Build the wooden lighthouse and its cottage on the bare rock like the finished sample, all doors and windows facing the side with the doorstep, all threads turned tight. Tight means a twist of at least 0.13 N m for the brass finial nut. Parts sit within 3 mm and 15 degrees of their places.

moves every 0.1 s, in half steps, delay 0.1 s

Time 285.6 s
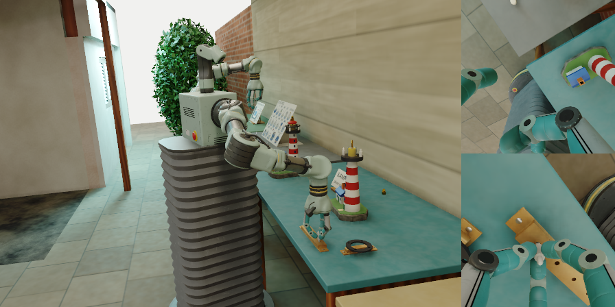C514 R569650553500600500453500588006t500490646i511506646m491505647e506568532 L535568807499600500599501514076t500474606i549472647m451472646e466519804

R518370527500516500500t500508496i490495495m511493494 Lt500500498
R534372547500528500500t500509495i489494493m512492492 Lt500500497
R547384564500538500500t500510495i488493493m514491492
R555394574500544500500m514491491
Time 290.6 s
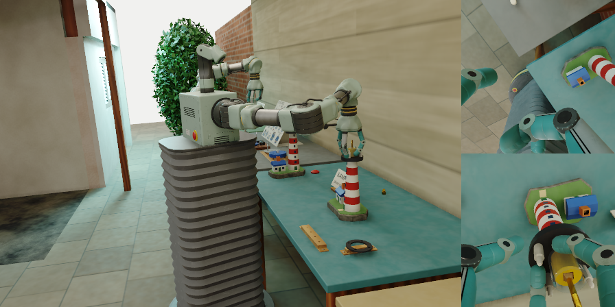C514 R610596605503600504559495581058t500462647i533519647m469518647e561552552 L535568808499600500599501514077t500473606i549472647m451472646e465519805

Rt500480499m481511499
Ri510505499
Rt500495500
Ri501501500m498501500
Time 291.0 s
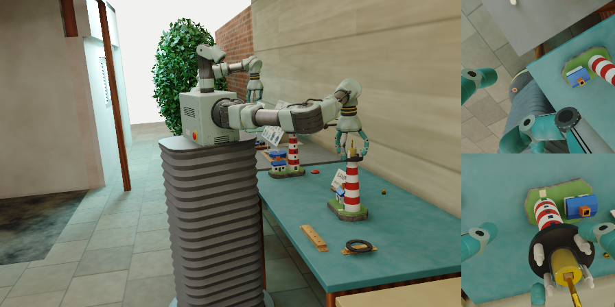C514 R610596605503600504559495581098t500442646i550528647m451528646e561552552 L535568808499600500599501514076t500474604i549472647m451472646e465519805

hold
Lt500500501
hold
Lt500500502
Lt500499502
R498496501
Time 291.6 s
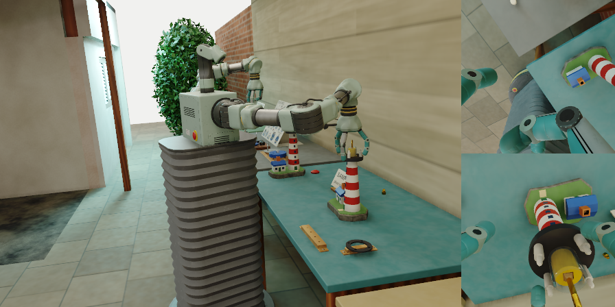C514 R610596605503600504559495581099t500442647i550529647m450529647e561552552 L535568808499600500599501514076t500474606i549472647m451472646e465519805

R498468501 Lt500500498
R498430501e511472513
R497392499
R496376495500498500500
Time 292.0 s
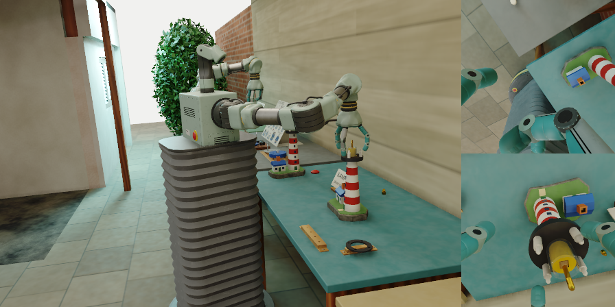C514 R610584604503600504559495581099t500442647i550529647m450529647e562548554 L535568807499600500599501514076t500474604i549472647m451472646e465519804

R492400484500494500500
R491444469500488500500
R486504445498482501500 Lt500500501
R485552424498474501500
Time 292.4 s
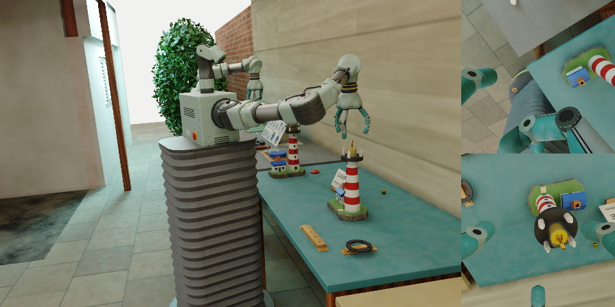C514 R609576598503600504552495585099t500442647i550529647m450529647e560544553 L535568808499600500599501514076t500474604i549472647m451472646e465519804

R482586411498470501500 Lt500500502
R482602404498468501500
R480604405498468501500 Lt500500502
R480606405496466501500
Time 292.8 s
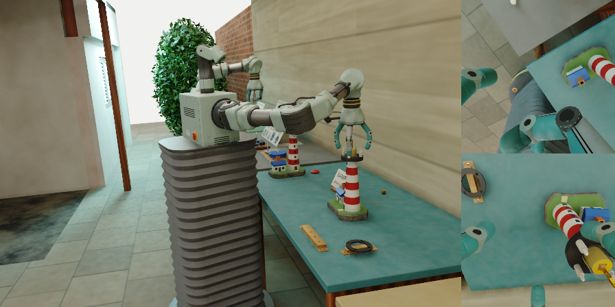C514 R607594582501600503534497594099t500442647i550529647m450529647e549551544 L535568807499600500599501514076t500474607i549472647m451472646e465519804

R480604405496466499500 Lt500500498
R482604404497466499500 Lt500500497
R480604405497466499500
R480604403497466499500
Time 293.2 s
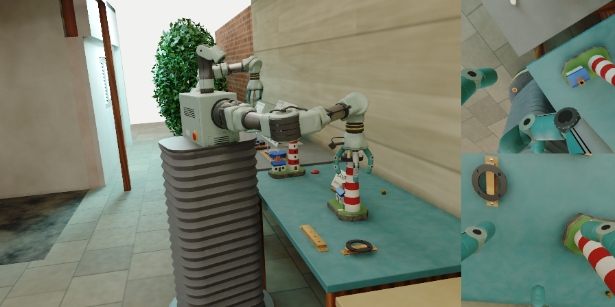C514 R604611567500600502517498599099t500442647i550529647m450529647e539555539 L535568807499600500599501514076t500474604i549472647m451472646e465519804

R480604403497468499500
R481604402497468499500
R483606406497468499500e485514495 Lt500500501e506500500
R482606409497468499500
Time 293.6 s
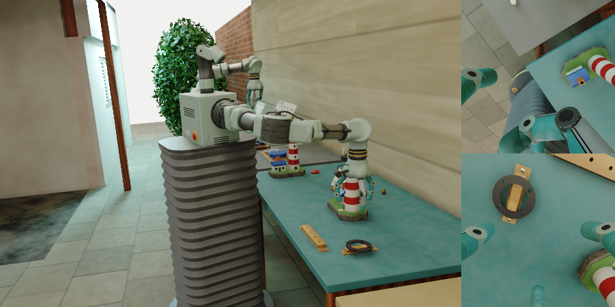C514 R601632548500600501494499600099t500442647i550529647m450529647e533557536 L535568807499600500599501514076t500474604i549472647m451472646e465519804

R485602429497474499500 Lt500500501
R490594455497484499500 Lt500500502
R494566479
R495534493499498498500
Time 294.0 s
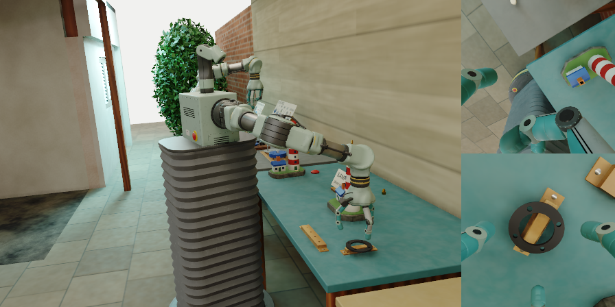C514 R600648540500600500484500599099t500442647i550529647m450529647e536558537 L535568807499600500599501514076t500474606i549472647m451472646e465519804

Lt500500498
R496498501 Lt500500497
hold
hold
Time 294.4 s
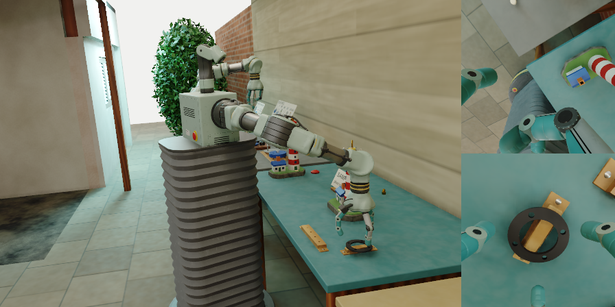C514 R599648540500600500484500599099t500442647i550529647m450529647e536558537 L535568807499600500599501514076t500474604i549472647m451472646e465519804

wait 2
R499496503 Lt500500501
hold
R499496503 Lt500500502
Lt500500502
Lt500500502
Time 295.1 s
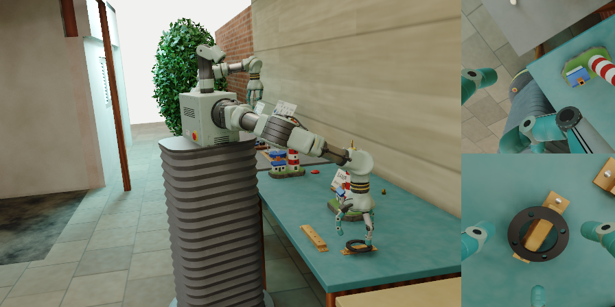C514 R600648540500600500484500599099t500442647i550529647m450529647e536558537 L535568807499600500599501514076t500474606i549472647m451472646e465519804

hold
R496502501 Lt500500498
R496522499500498500500
R496542499500496500500
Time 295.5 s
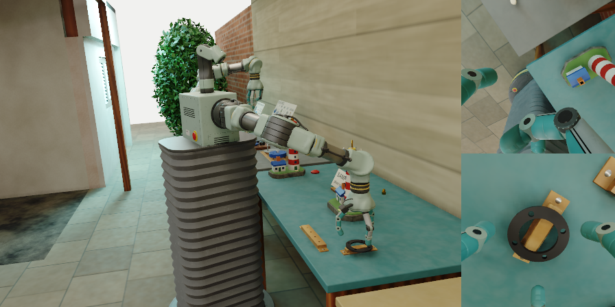C514 R600650540500600500484500599099t500442647i550529647m450529647e537558538 L535568807499600500599501514076t500474605i549472647m451472646e465519804

R496552499
R498544501
R498526501
Lt500500501
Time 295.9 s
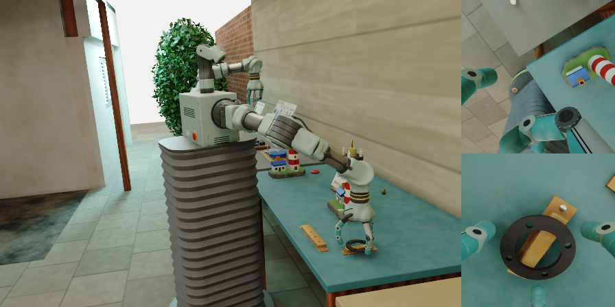C514 R600658540500600500483500598099t500442647i550529647m450529647e541559540 L535568807499600500599501514076t500474604i549472647m451472646e465519804

hold
Lt500500502
Lt500500502
Rt500506500i496497500m504497500 Lt500500501
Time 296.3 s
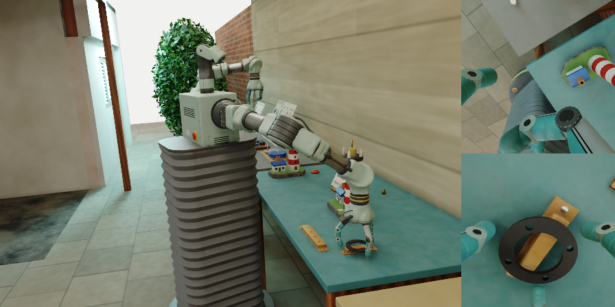C514 R599658540500600500483500598099t500442647i550529647m450529647e541559540 L535568807499600500599501514076t500474606i549472647m451472646e465519804

Lt500500498
Ri496498500m504498500 Lt500500497
Ri496498500m505498500
Ri496498500m505498500
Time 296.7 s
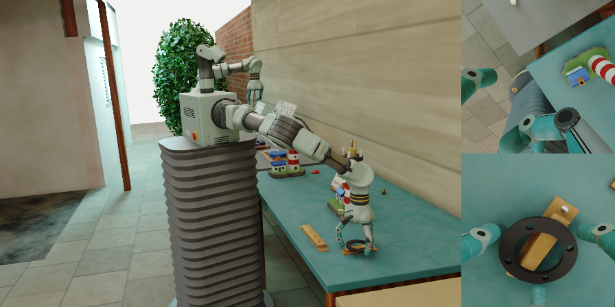C514 R599658540500600500482500598087t500448647i545526647m456526647e541559540 L535568807499600500599501514076t500473604i549472647m451472646e465519804

Rt500502500i496498500m504498500
Rt500504500i496498500m504497500 Lt500500501
Rt500505500i496498500m504497500
Rt500505500i496497500m504497500 Lt500500501
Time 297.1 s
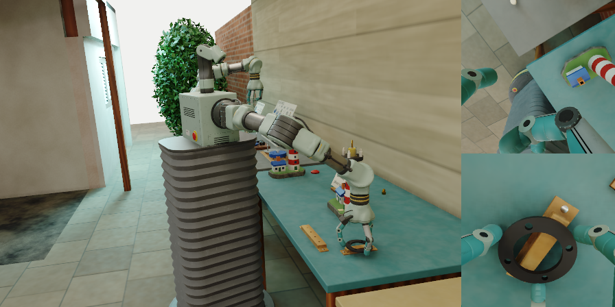C514 R599658540500600500482500598080t500451647i542524647m459523647e541559540 L535568807499600500599501514077t500473604i549472647m451472646e465519804

Rt500501500i498499500m502499500 Lt500500502
Rt500505499i492496499m508496499
Rt500510499i487493498m513493498 Lt500500502
R496488501t500512498i484491497m516492497
R496462501 Lt500500498
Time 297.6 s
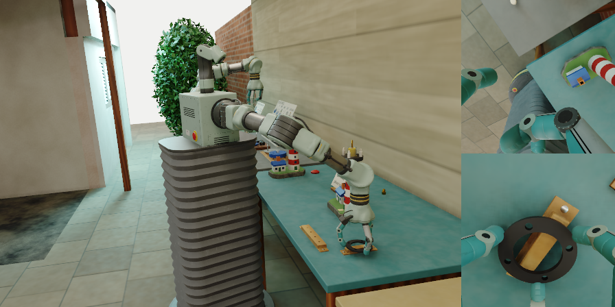C514 R599658540500600500482500598078t500453647i541523647m460523647e541559540 L535568807499600500599501514077t500473607i549472647m451472646e465519804

R501428502m515492497 Lt500500497
R513394506
R530372512
R556368524
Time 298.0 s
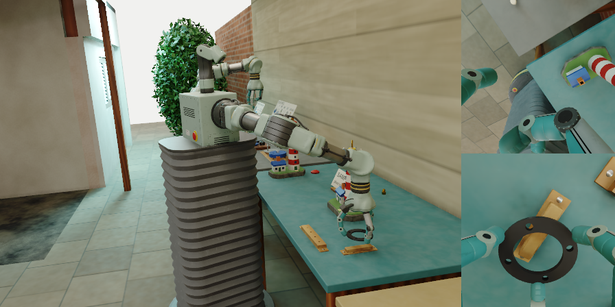C514 R603640541501600500483500598077t500453646i541523647m460523647e536557537 L535567807499600500599501514077t500473604i549472647m451472646e465519804

R576376532
R592384541 Lt500500501
R597388543
R594388549 Lt500500502
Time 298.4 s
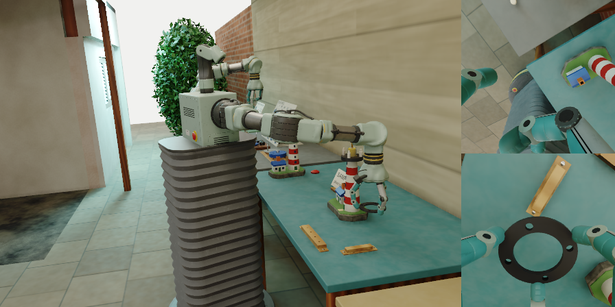C514 R616622547500600500483500598077t500453646i541523647m460523647e546555542 L535568807499600500599501514077t500473605i549472647m451472646e466519804

R588386553 Lt500500502
R581384560e591462569 Lt500500502
R574384569e589450574
R563384579 Lt500500498
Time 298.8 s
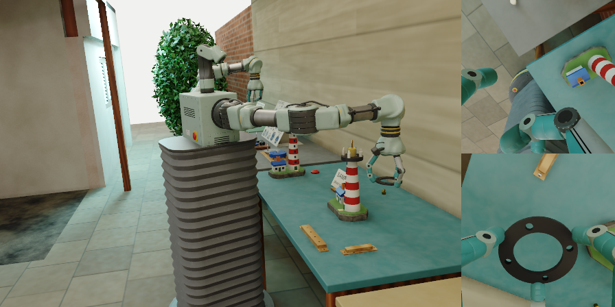C514 R632603557500600501483499598077t500453646i541523647m460523647e561550553 L535568807499600500599501514077t500473607i549472647m451472646e465519804

R550386590i484493497 Lt500501497
R531392602
R509400612
R481416622
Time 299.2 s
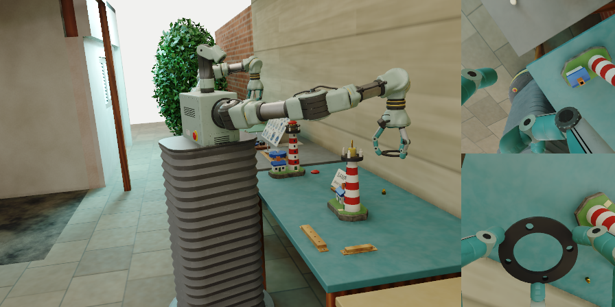C514 R639584574500600500483500598077t500453646i541524646m460523647e570540563 L535568808499600500599501514076t500474604i549472647m451472646e465519805

R455434627
R432454627m516493497 Lt500499501
R418470624
R408484617 Lt500499501
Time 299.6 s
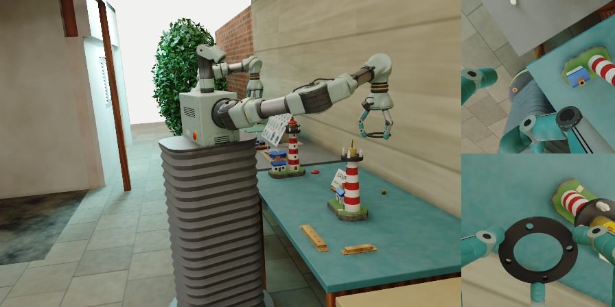C514 R629575596501600499483501598077t500453646i541524646m460523647e570537564 L535568808499600500599501514076t500474605i549472647m451472646e465519805

R412502602 Lt500500502
R428532577 Lt500500501
R448560551 Lt500501498
R473580525
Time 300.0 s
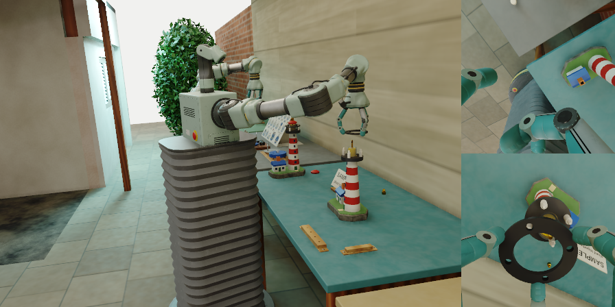C514 R616581612501600499483501598077t500453646i541524646m460523647e569541563 L535568808499600500599501514076t500474605i549472647m451472646e465519805

R488578509
R496552499 Lt500500499
hold
hold
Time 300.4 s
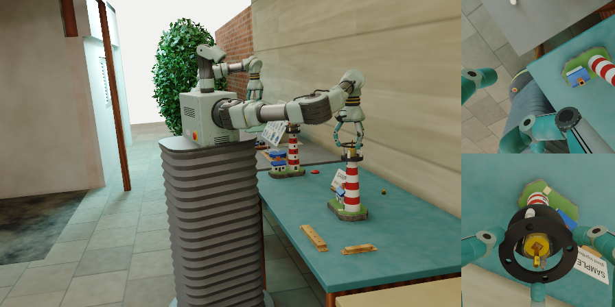C514 R615589612500600500483500598077t500453646i541524646m460523647e569546561 L535568807499600500599501514076t500474603i549472647m451472646e465519805

Lt500500501
hold
Lt500500502
hold
R497498499 Lt500500502
Lt500499502
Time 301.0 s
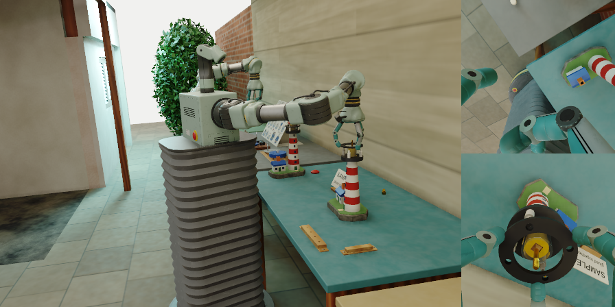C514 R615589612500600500483500598077t500453646i541524646m460523647e569546561 L535568808499600500599501514076t500474606i549472647m451472646e465519805

R497498499m516494497
R497498499 Lt500500497
hold
hold
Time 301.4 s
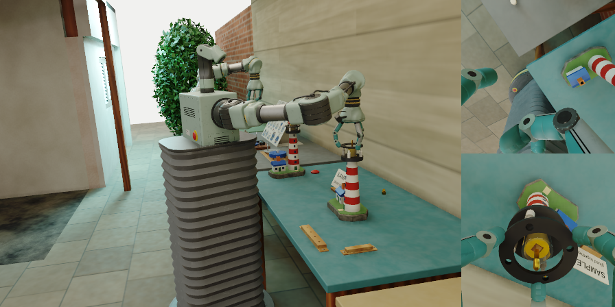C514 R615589612500600500483500598077t500453646i541524646m460524647e569546561 L535568808499600500599501514076t500474603i549472647m451472646e465519805

hold
R497500499
R497506499
R499510496502502499500 Lt500500501
R499510496
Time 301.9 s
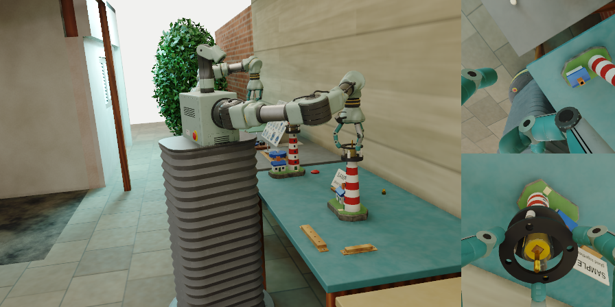C514 R615591612500600500483500599077t500453646i541524646m460524647e569547561 L535568808499600500599501514076t500474604i549472647m451472646e465519805

R499510496 Lt500500502
R497512499
R498512501 Lt500500502
R498510501 Lt500500502
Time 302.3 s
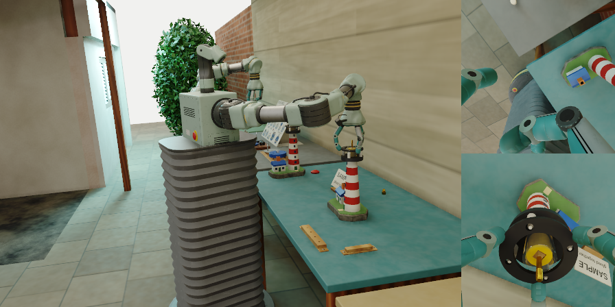C514 R616593612500600501484499599077t500453646i541524646m460524647e568548560 L535568808499600500599501514076t500474606i549472647m451472646e465519805

Lt500500501
Lt500500498
Lt500500497
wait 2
Rt500506500i489496499m511496499
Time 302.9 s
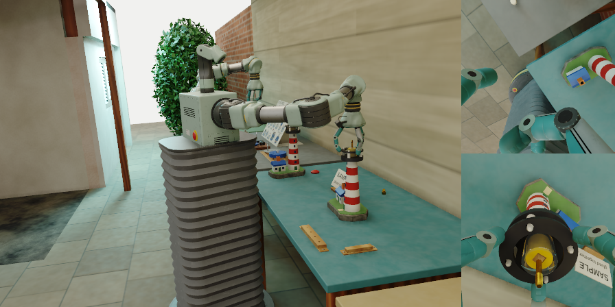C514 R616594612500600501483499599080t500452646i542525647m459524647e568548560 L535568808499600500599501514076t500474604i549472647m451472646e465519805

Rt500501500i497499500m503499500
Rt500499500i501500500m499500500
Rt500498500i502501500m498501500 Lt500500501
Rt500497500i503502500m497502500
Rt500495500i504503500m495503500 Lt500500502
Rt500494500i505503500m494503500 Lt500500502
Ri503501500m496502500
Lt500500498
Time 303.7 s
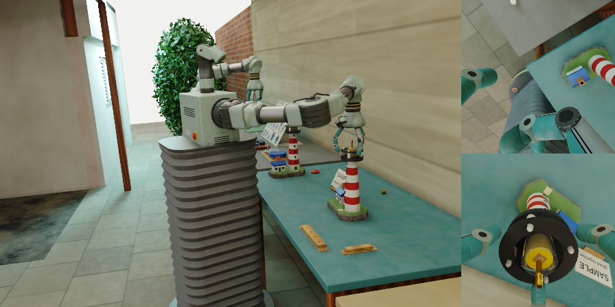C514 R616594612500600501483499599093t500445646i547527647m453527647e568548560 L535568808499600500599501514076t500474607i549472647m451472646e465519805

hold
R496490499
R497466499
R498436501
